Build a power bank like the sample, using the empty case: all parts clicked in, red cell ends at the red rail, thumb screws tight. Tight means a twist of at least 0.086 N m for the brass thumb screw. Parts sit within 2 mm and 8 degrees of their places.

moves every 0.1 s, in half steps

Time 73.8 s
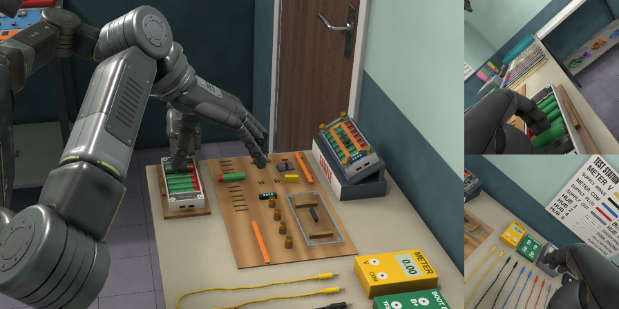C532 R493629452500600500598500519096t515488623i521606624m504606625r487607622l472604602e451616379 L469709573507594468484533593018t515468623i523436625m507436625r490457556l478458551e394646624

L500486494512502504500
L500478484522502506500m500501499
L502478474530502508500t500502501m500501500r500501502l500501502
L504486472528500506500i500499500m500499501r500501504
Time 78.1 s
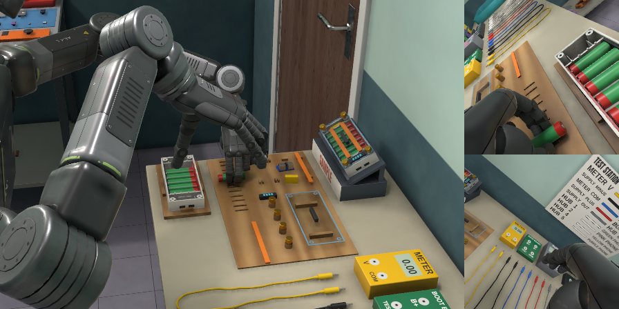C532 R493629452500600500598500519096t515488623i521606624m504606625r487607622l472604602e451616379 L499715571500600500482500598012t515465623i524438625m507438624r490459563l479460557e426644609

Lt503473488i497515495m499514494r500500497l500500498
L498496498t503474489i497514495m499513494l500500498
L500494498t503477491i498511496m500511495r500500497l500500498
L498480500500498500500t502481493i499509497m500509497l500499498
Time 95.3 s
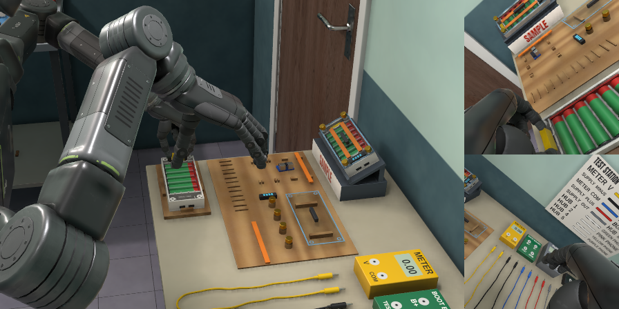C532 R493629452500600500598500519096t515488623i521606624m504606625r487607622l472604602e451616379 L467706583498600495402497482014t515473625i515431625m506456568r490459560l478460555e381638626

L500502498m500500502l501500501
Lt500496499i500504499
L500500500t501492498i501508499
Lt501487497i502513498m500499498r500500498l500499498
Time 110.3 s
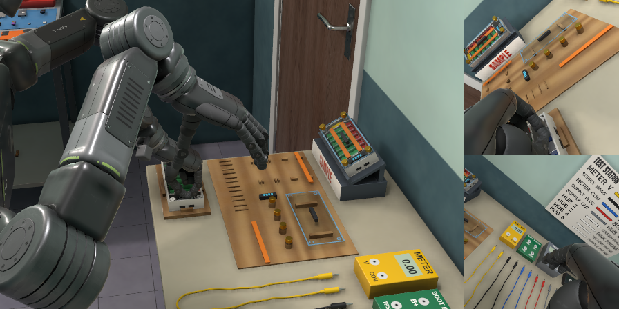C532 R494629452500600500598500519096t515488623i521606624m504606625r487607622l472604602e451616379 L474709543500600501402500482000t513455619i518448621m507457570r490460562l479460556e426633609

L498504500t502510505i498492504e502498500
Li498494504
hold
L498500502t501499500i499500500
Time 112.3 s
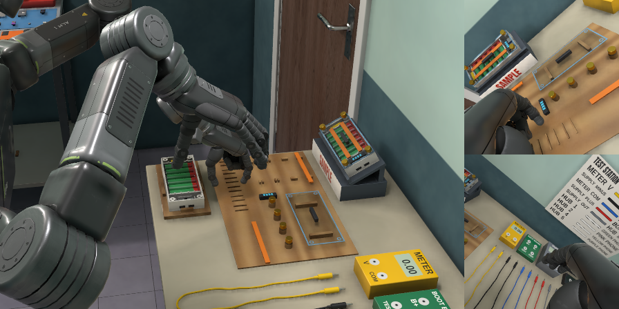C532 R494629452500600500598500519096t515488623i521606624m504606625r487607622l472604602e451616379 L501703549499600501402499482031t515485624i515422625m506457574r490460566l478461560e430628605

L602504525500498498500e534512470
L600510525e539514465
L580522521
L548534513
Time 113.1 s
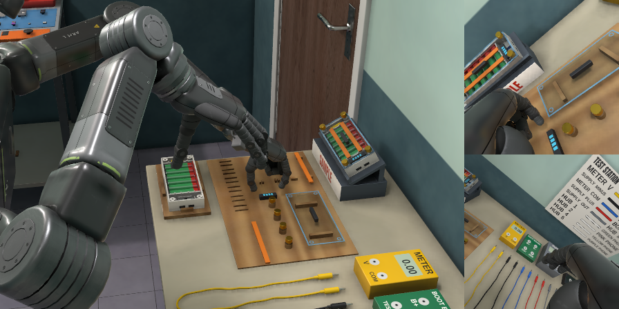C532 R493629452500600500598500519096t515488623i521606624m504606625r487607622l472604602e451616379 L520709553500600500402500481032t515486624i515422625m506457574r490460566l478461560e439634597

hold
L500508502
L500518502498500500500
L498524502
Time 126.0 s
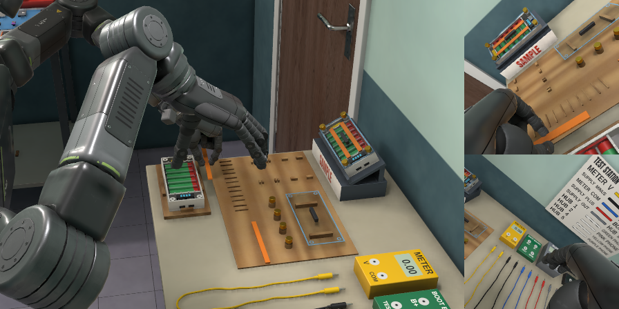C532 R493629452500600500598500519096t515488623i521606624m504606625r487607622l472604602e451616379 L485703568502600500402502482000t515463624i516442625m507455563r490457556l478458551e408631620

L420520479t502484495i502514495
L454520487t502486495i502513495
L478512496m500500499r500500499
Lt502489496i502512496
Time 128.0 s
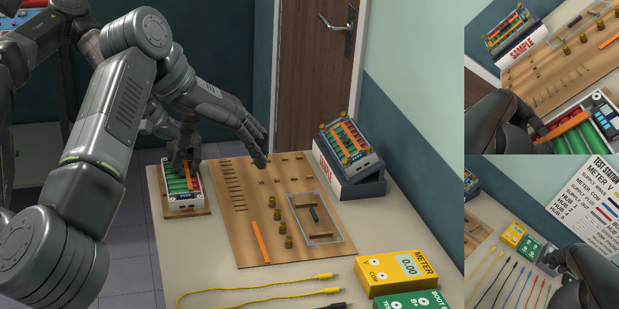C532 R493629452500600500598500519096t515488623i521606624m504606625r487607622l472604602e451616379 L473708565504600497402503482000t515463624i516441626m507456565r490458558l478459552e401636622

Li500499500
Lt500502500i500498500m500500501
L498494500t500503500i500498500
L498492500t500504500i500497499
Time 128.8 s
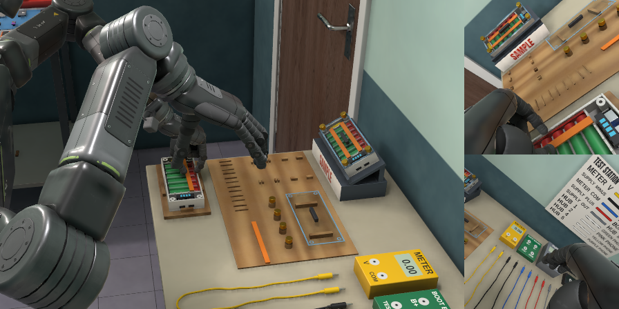C532 R494629452500600500598500519096t515488623i521606624m504606625r487607622l472604602e451616379 L476706565501600500402501482006t515468624i516438626m507456569r490458561l479461556e404634621

Lm500499503r500500502l500500503
Lm500500502r500500502
Lm500500502r500500502
L498496500
L498484500m500500502r500501501l501500501
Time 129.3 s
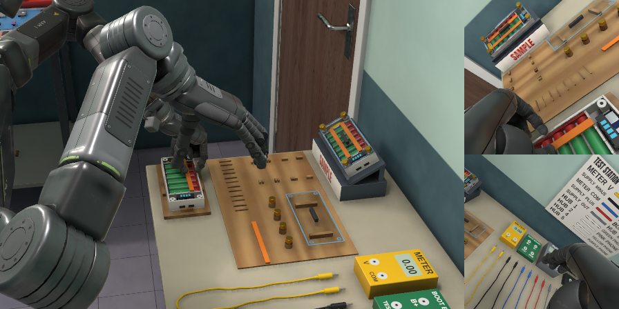C532 R493629452500600500598500519096t515488623i521606624m504606625r487607622l472604602e451616379 L476706566501600500402501482006t515468624i516438626m507455572r490458564l478461559e404634621

L498470500r500501501
L498474498m500501501e496486500
L498486498r500501501e500490498
Le502494498
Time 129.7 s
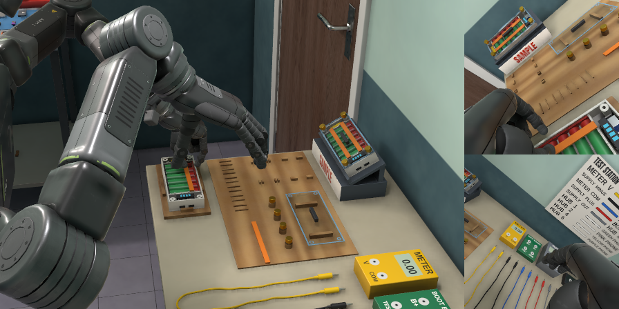C532 R493629452500600500598500519096t515488623i521606624m504606625r487607622l472604602e451616379 L476702565501600500402501482006t515468624i516438626m507456574r490459565l479461560e404632621

hold
hold
Lt499502500i499498500
Lt499511502i498487502
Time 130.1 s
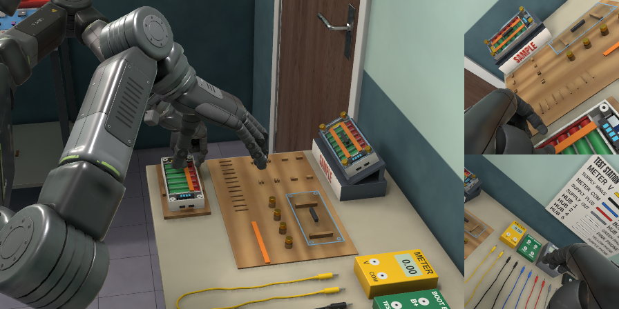C532 R493629452500600500598500519096t515488623i521606624m504606625r487607622l472604602e451616379 L476702565501600500402501482008t515469624i515436626m507456574r490460566l479461560e404632621

Lt499526503i498472502
Lt500536500i499464498
Lt501532496i501472495
hold
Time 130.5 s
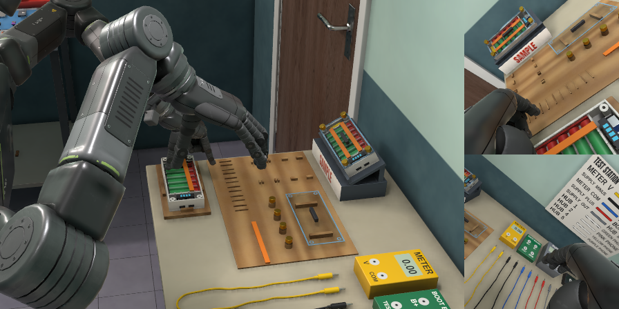C532 R493629452500600500598500519096t515488623i521606624m504606625r487607622l472604602e451615379 L476702565501600500402501482064t515507624i514401626m507456574r490460566l479461560e404632621

hold
hold
Lt500501500
hold
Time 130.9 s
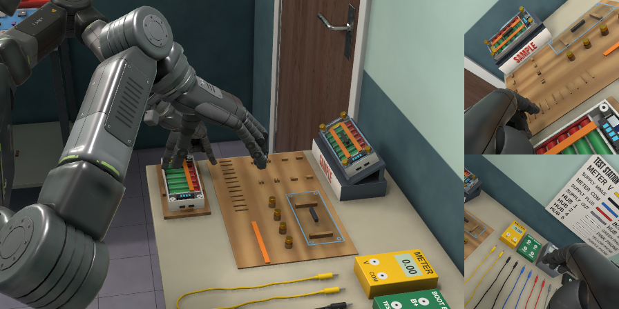C532 R493629452500600500598500519096t515488623i521606624m504606625r487607622l472604602e451615379 L476702565501600500402501482070t515513623i515399625m507456574r490460566l479461560e404632621

hold
hold
L492500502502498500500t500495501i500504500
L486504504502496500500t500489501i500510500
L488514502t500489501i500509500
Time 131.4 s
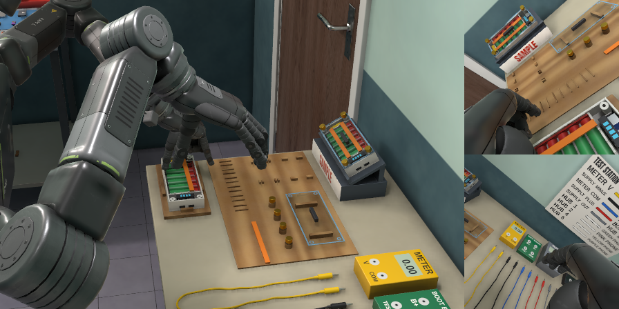C532 R494629452500600500598500519096t515488623i521606624m504606625r487607622l472604602e451615379 L475702566501600501402501480061t515507624i515405627m507456574r490460566l479461560e403632621

L494518502500498500500t500489499i500505497
L498514500t500490494i500507489
Lt500488486i501511482
Lt500489484i501510485
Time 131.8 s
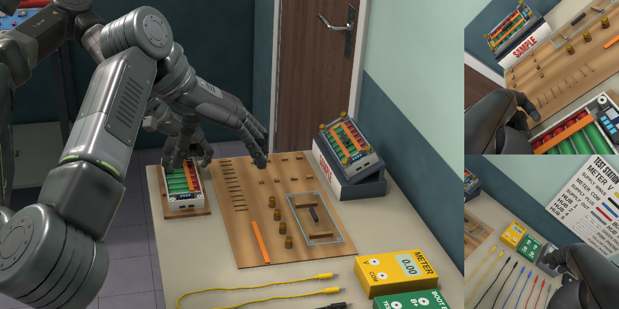C532 R493629452500600500598500519096t515488623i521606624m504606625r487607622l472604602e451615379 L474705566500600501402501479038t516491618i515419615m507456574r490460566l479461560e404633621

Lt501490489i502510493
Lt501488495i501510499
Lt501490498i501512500
Lt501490499i500505500
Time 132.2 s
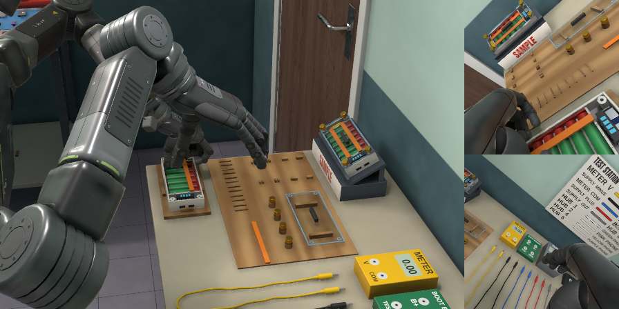C532 R493629452500600500598500519096t515488623i521606624m504606625r487607622l472604602e451615379 L474705566500600501402501480017t517477607i517432608m507456574r490460566l479461560e404633621

Li501505500
L498502500t500496500
L498514500t500503500i501503499
L498526500t501495497i502511495m500500498r500500498l500500498
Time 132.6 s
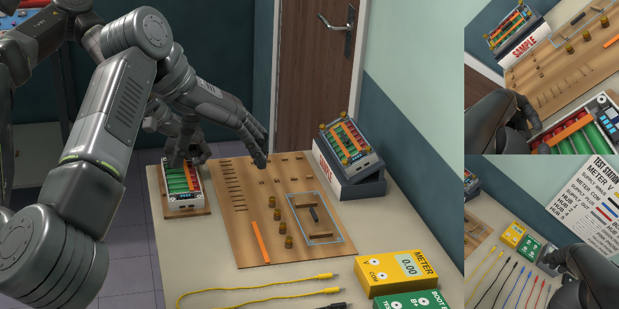C532 R493629452500600500598500519096t515488623i521606624m504606625r487607622l472604602e451615379 L474706566500600501402501480009t517471606i518437608m507456574r490460566l479461560e404634621

L498526500t501498500i499500500m499500500r500500501l500500499
L500522500t500495498i500503499r500499500
L500514500t500501501i499495502r500500501l500500501
L498508500m500500501
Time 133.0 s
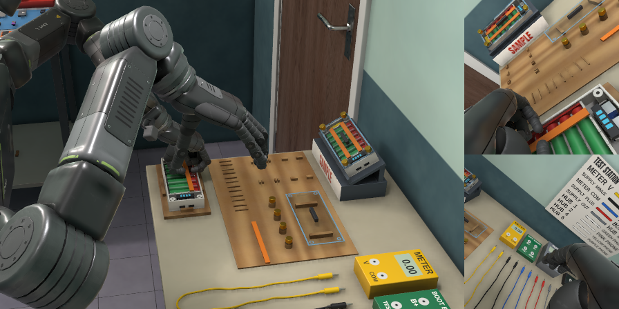C532 R493629452500600500598500519096t515488623i521606624m504606625r487607622l472604602e451615379 L474711566500600501402501480003t518467605i518441606m506457574r490460566l479461559e405636621

L498502498
L498500498
hold
L498500500
hold
Li500499501
hold
Lt500495500i500504501
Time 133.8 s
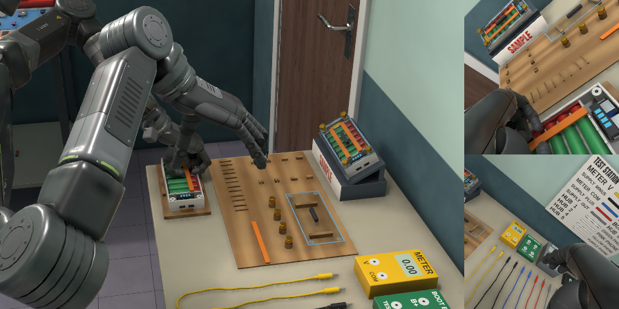C532 R493629452500600500598500519096t515488623i521606624m504606625r487607622l472604602e451615379 L474712566501600501402501480007t518469606i518438607m506456574r490460566l478461559e405637621

hold
Li500505500
Li501505500
Lt500503500i501505500
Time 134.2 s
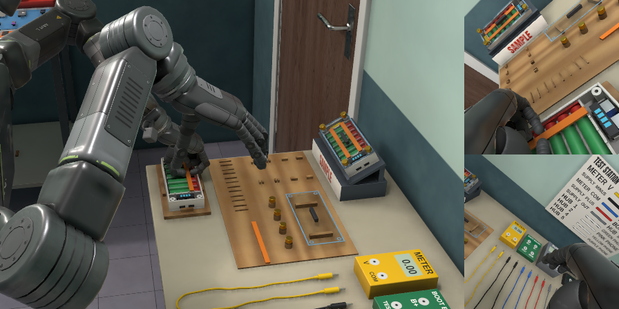C532 R493629452500600500598500519096t515488623i521606624m504606625r487607622l472604602e451616379 L474712566501600501402501480000t518465606i519443608m506457574r490460566l478461559e405637621

Lt500502500i500501500
Lt500498498i500501498m500500499r500500499l500500499
Li500502498m500500497r500500497l501500497
Lt500496499i500503499
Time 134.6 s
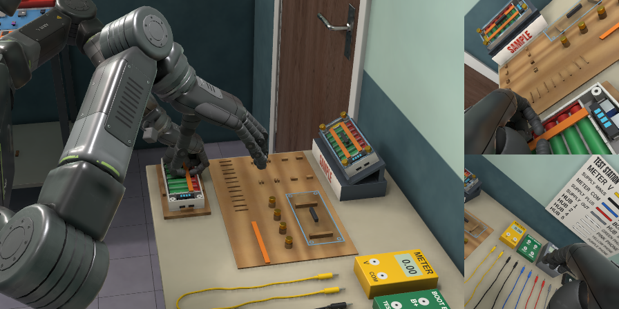C532 R493629452500600500598500519096t515488623i521606624m504606625r487607622l472604602e451616379 L474712566500600501402501480000t518465606i519444607m506456572r490460564l479461557e405637621

Lt500496499i501504498m500500497r500500497l501499497
Lt500495498i501505497m500500497r500500497
Li501506497m500500497r500500497l500500498
Lm500500497r500500497l500500498
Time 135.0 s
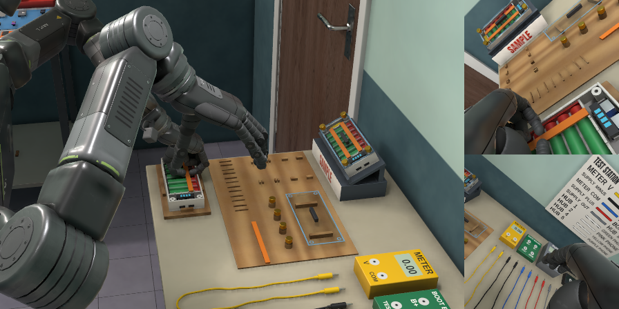C532 R493629452500600500598500519096t515488623i521606624m504606625r487607622l472604602e451615379 L474712566500600501402501480000t518465606i519444608m506456569r490460561l479460555e405637621

hold
Lm500500497r500499497l500499498
hold
Lm500500497l500499498
Lt501496498i501504498
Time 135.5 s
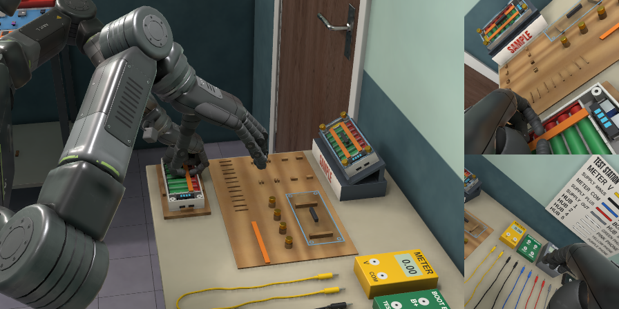C532 R493629452500600500598500519096t515488623i521606624m504606625r487607622l472604602e451615379 L474712566500600501402501480000t518465606i519445608m506456565r490459557l478459552e405637621

L500498500t500499500i500501500m500500501l500500501
L500496500t500501500i500499500r500500501
Lt500502500i500498500
L498494500t500503500i500497500
L498492500t500503500i499494500m500500502r500500502l501501502
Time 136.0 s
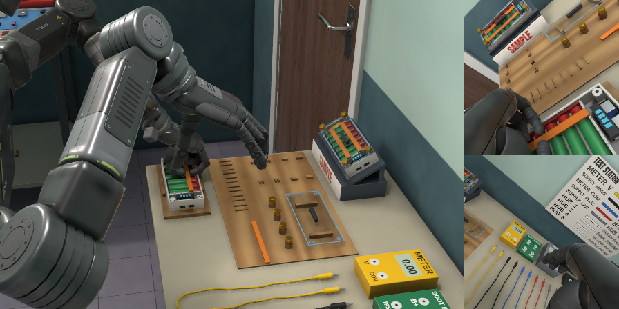C532 R493629452500600500598500519096t515488623i521606624m504606625r487607622l472604602e451616379 L474712566500600501402501480002t518467606i519443608m506456566r490459558l478459553e405636621

L500490500t500501500m500500506r500502503l501502503
L506492500500502500500m500500506r500501505l500501502
L510494500500504500500m500500502r500500504l500500502
L508496500m500500502r500499503l500500502
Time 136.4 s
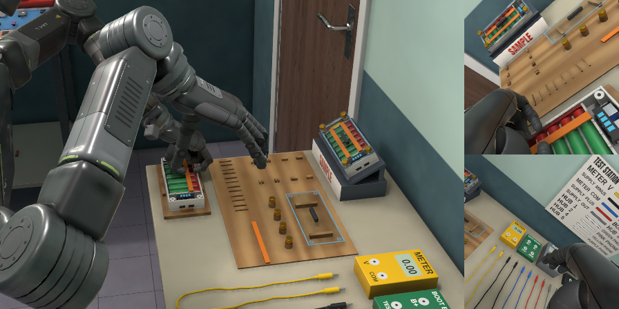C532 R493629452500600500598500519096t515488623i521606624m504606625r487607622l472604602e451615379 L475710566500600501402500481006t518468606i518437608m506457571r490460563l478461556e405636621

Lm500500502r500500502
L498498500498502500500r500500502l500500502
Lm500500502
Ll500500502
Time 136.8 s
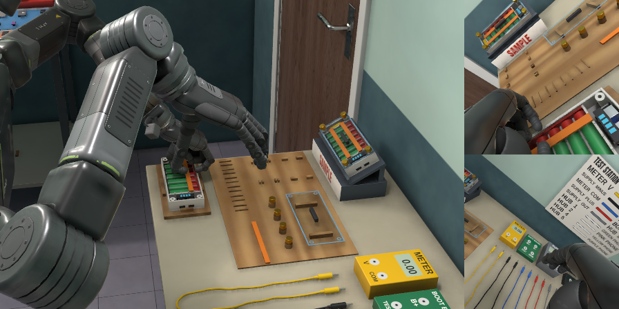C532 R494629452500600500598500519096t515488623i521606624m504606625r487607622l472604602e451615379 L476710566500600500402500482006t518468606i518437608m506457573r490460565l478461558e405636621

hold
L502498500
L510500502e510492496
L510504502
L506508502
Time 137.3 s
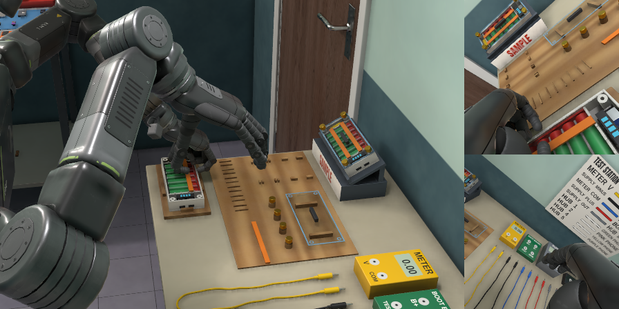C532 R493629452500600500598500519096t515488623i521606624m504606625r487607622l472604602e451616379 L477711567500600500402500482006t518468606i518437608m506457574r490460566l478461560e406635621

L500508500
L498506500
L498504500t500500501
hold
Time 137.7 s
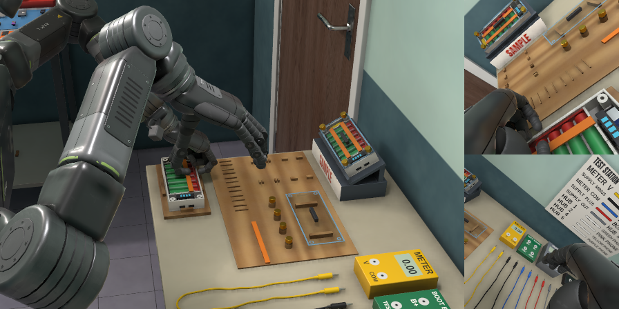C532 R493629452500600500598500519096t515488623i521606624m504606625r487607622l472604602e451616379 L477712567500600500402500482006t518468605i518437608m506457574r490460566l478461560e406635621

L498498500
L498490500
L498478500t500501502
L498470500
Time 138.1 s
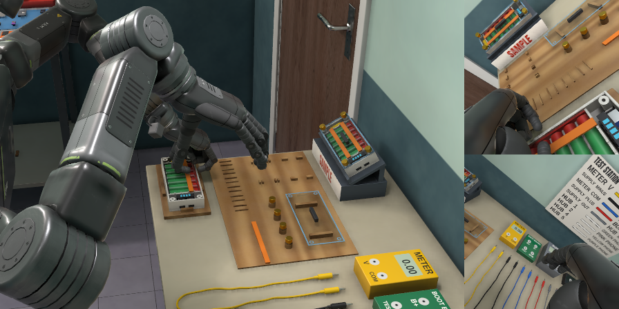C532 R494629452500600500598500519096t515488623i521606624m504606625r487607622l472604602e451616379 L477709567500600500402500482006t518468607i518437608m506457574r490460566l478461560e406635621

L498474498t500500499
Lt500500499
L500494500
hold
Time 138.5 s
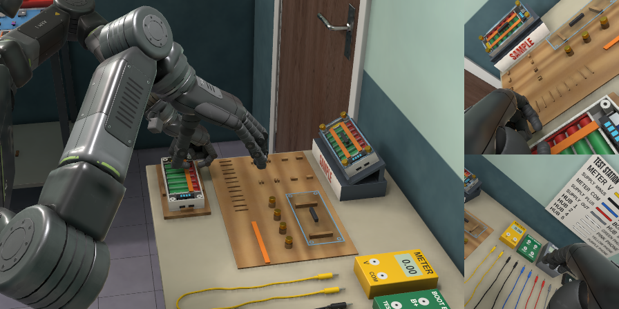C532 R493629452500600500598500519096t515488623i521606624m504606625r487607622l472604602e451616379 L477707566500600500402500482006t517468606i518437608m506457574r490460566l478461560e405634621

hold
L510490482
L525484462
L543486435e583482457
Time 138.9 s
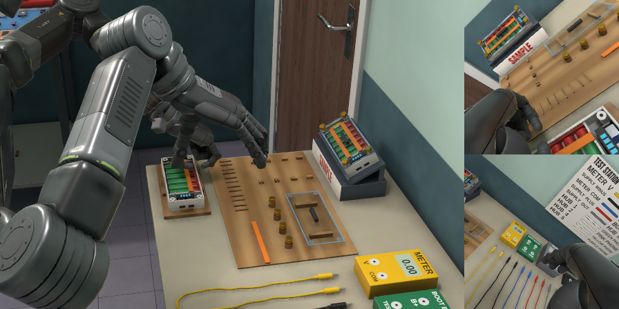C532 R493629452500600500598500519096t515488623i521606624m504606625r487607622l472604602e451616379 L480706564500600500402500482006t517468606i518437608m506457574r490460566l478461560e409633619

L557492415e603484441
L567496403e613488426
L569498401
L567498401
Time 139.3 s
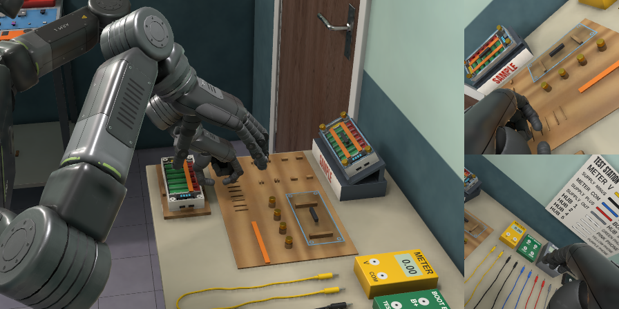C532 R494629452500600500598500519096t515488623i521606624m504606625r487607622l472604602e451616379 L492705546500600500402500482006t517468606i518437608m506457574r490460566l478461560e429631607

L567496401
L567498401e581506405
L567500403e571504403
L565512405e563516403
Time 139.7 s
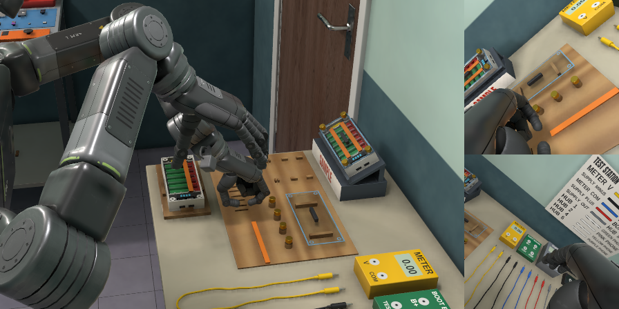C532 R494629452500600500598500519096t515488623i521606624m504606625r487607622l472604602e451616379 L507705525500600500402500482006t517468606i518437608m506457574r490460566l478461560e445632589

L559526413e553528409
L539542443e537534433
L518544472500500498500
L504532496
